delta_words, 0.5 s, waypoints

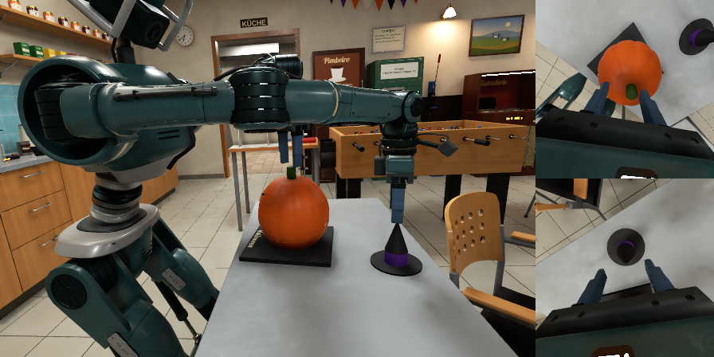R 254 229 587, 1 100 1, -34 2 -94, 68. L 48 133 715, 0 100 0, 42 0 -91, 53. Base. Camera 350, -1 24 97, 100 6 0

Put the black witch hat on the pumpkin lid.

R right 0 tipaway 0 L right 9 up 6 away 120 tipaway 0 open 57 B500500500
